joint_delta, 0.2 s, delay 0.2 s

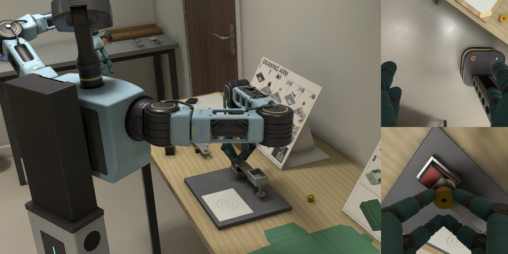R joints 83 58 -87 116 89 -92 138, 410 -213 84, -8 -2 -100, 18 -98 0, 18, tips 19 -17 130, 19 17 129, -19 3 129, -19 -6 129. L joints -2 121 11 98 -58 94 -77, 407 428 289, 0 0 -100, 0 -100 0, 112, tips 19 66 131, 19 -66 131, -19 -66 131, -19 66 131. Torso joints 646. Base. Camera -742 -1055 830, 68 61 -40, 64 -76 -8

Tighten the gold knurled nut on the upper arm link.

R499502499501501499501510t500494500i500506500m500506500r500494500 L498501501499500499499500 B500500500
